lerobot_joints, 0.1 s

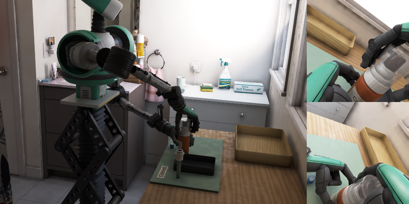R joints 97 41 -121 109 67 -28 28, 440 -45 977, -1 0 -100, 61 80 -1, 58, tips 15 10 124, 21 83 126, 4 83 126, -12 83 122, -28 85 109. L joints -8 12 -32 98 -30 -12 114, 441 -39 914, 40 -86 -33, -91 -42 0, 45, tips 15 -15 124, 24 -75 125, 6 -75 125, -10 -43 56, -22 -42 51. Torso joints 389. Base. Camera 657 -1541 1529, -23 94 -27, 97 25 4
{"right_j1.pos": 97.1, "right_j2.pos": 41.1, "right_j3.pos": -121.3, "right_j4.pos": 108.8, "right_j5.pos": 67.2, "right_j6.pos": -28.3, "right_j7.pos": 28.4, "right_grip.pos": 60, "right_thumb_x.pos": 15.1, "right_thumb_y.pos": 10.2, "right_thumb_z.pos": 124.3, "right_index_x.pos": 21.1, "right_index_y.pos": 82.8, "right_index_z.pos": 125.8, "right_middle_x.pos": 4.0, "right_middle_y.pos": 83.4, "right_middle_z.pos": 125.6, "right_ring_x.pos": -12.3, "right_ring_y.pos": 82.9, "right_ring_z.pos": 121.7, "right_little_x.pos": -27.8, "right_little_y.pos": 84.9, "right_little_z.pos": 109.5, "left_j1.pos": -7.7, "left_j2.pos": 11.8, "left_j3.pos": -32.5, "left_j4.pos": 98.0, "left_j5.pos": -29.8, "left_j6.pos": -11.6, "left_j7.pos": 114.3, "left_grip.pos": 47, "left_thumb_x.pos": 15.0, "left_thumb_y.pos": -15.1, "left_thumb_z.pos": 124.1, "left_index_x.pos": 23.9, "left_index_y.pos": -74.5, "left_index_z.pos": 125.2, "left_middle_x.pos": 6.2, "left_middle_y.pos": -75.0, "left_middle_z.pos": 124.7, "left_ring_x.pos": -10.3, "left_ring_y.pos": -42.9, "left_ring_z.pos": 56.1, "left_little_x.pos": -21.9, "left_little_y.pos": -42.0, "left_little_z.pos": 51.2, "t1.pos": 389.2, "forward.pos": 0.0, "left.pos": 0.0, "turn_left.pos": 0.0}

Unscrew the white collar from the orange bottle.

{"right_j1.pos": 92.0, "right_j2.pos": 41.8, "right_j3.pos": -115.5, "right_j4.pos": 112.6, "right_j5.pos": 48.8, "right_j6.pos": -40.2, "right_j7.pos": 55.2, "right_grip.pos": 60, "right_thumb_x.pos": 15.2, "right_thumb_y.pos": 10.3, "right_thumb_z.pos": 124.3, "right_index_x.pos": 21.1, "right_index_y.pos": 83.5, "right_index_z.pos": 125.8, "right_middle_x.pos": 4.1, "right_middle_y.pos": 83.3, "right_middle_z.pos": 125.6, "right_ring_x.pos": -12.3, "right_ring_y.pos": 82.8, "right_ring_z.pos": 121.7, "right_little_x.pos": -27.7, "right_little_y.pos": 85.1, "right_little_z.pos": 109.4, "left_j1.pos": -7.7, "left_j2.pos": 11.7, "left_j3.pos": -32.4, "left_j4.pos": 97.8, "left_j5.pos": -29.8, "left_j6.pos": -11.5, "left_j7.pos": 114.3, "left_grip.pos": 31, "left_thumb_x.pos": 17.8, "left_thumb_y.pos": -58.7, "left_thumb_z.pos": 108.6, "left_index_x.pos": 20.9, "left_index_y.pos": -51.6, "left_index_z.pos": 119.1, "left_middle_x.pos": 5.5, "left_middle_y.pos": -53.3, "left_middle_z.pos": 117.2, "left_ring_x.pos": -10.7, "left_ring_y.pos": -42.5, "left_ring_z.pos": 55.6, "left_little_x.pos": -21.2, "left_little_y.pos": -41.3, "left_little_z.pos": 52.0, "t1.pos": 389.2, "forward.pos": 0.1, "left.pos": -0.1, "turn_left.pos": 0.0}
